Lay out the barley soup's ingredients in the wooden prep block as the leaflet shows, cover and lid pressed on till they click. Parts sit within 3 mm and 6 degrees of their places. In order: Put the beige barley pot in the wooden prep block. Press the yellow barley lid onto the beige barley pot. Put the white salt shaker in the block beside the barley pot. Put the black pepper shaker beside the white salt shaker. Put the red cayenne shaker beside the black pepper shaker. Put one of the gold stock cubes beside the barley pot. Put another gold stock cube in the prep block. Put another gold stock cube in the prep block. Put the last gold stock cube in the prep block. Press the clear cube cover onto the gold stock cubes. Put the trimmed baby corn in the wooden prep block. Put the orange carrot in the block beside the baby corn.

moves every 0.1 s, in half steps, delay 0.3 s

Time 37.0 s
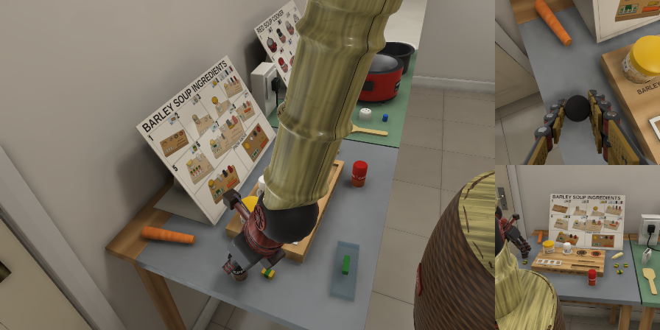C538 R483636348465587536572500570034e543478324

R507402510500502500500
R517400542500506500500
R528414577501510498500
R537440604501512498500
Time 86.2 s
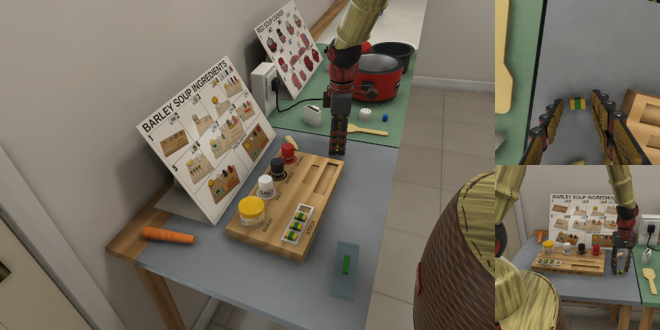C538 R555642451500600500482500402043e579484400

R501498498
hold
hold
hold
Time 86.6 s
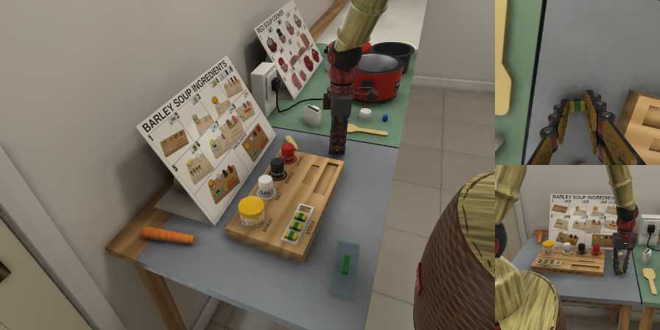C538 R556643451500600500482500402024e579485400

R501494498
R499476496502496501500
R498454491509492498500
R489438472521480493500
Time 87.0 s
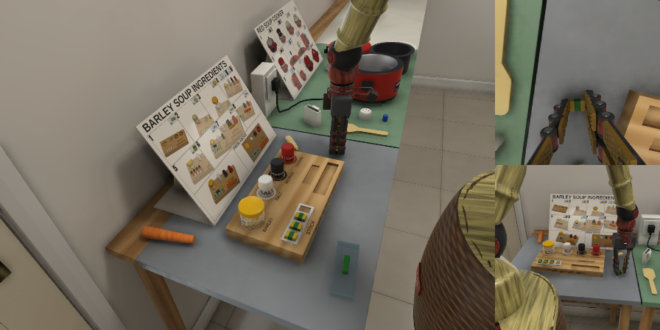C538 R556643451500600500482500402023e579485400

R477434448532468490500
R470446437537464488500
R470466437533466487500
R471480442529468485500
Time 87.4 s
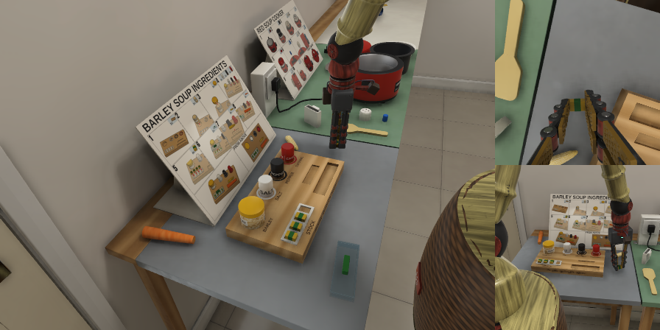C538 R554634448502600509492510401023e579479394

R471482442527466485500
R462482423526454482500
R450484396520440481500
R442490382499434483500
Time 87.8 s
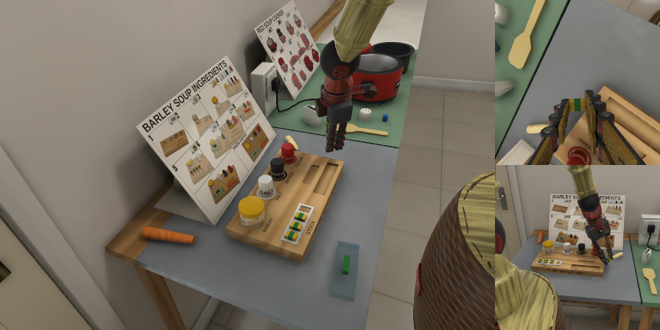C538 R547628435507594533518532407023e576472374

R444498384475436487500
R455504410465448490500
R469506435466462495500
R477504448468472495500
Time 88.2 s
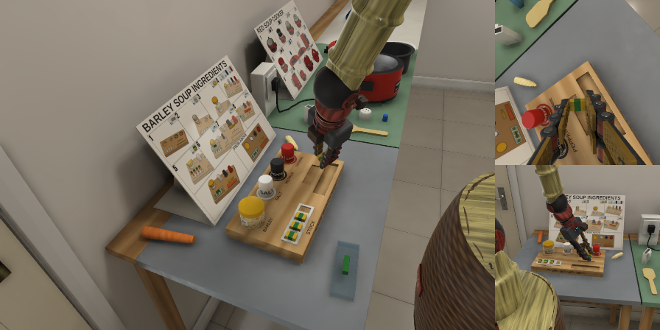C538 R537625414502590543557534425023e575472355

R479504448470474496500e463486529
R475508443471474494500
R471510435470472496500
R469514433470472496500
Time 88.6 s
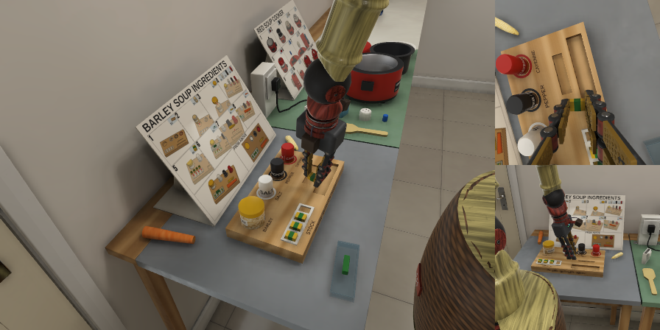C538 R530626400498598522577515438023e566464359

R478524454479482500500
R490526478489492501500
R499518496
R499504502
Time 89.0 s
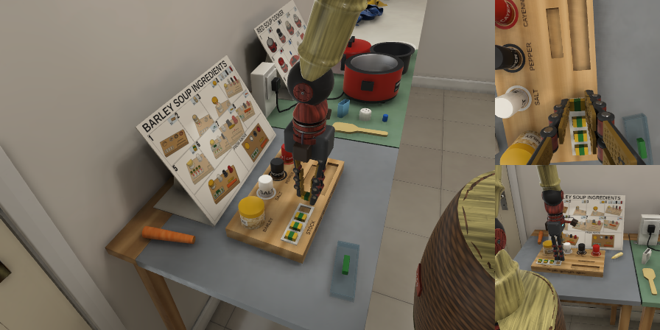C538 R523629387501600503588501453023e560464361

hold
hold
hold
R501500498
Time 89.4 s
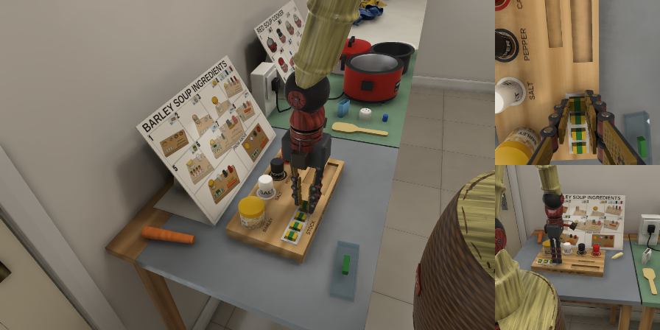C538 R523633386500600500589500454023e556467363

R501500498
R501504498
R500506500
R502510499
R502508499
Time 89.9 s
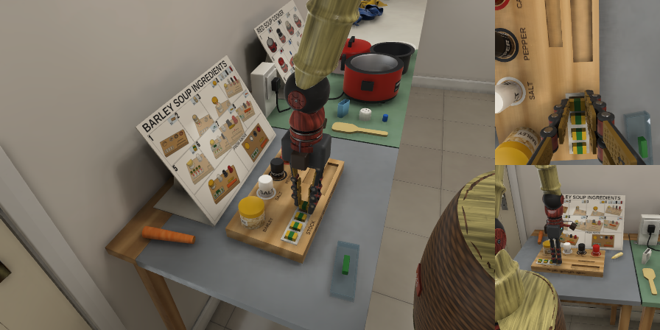C538 R523633385500600500589500454023e556467363

R502508499
R502508501
R502498499
hold
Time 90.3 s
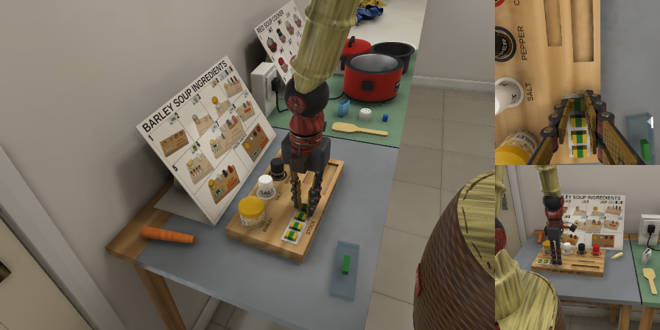C538 R522635385500600500589500454023e555469364

hold
hold
hold
hold
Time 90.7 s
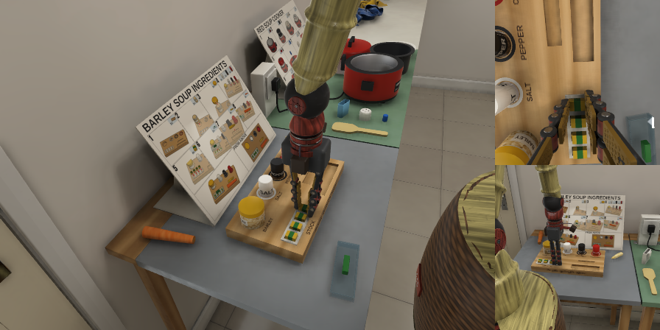C538 R522635385500600500589500454023e554469364

R502498501500500500510
R502498501500500500509
hold
hold
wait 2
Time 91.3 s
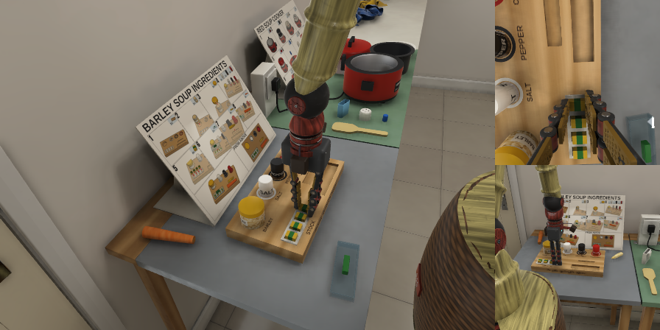C538 R522635385500600500589500454025e554469364

hold
R502482499
R502456499
R508446486506498502500
R519454464516496502500
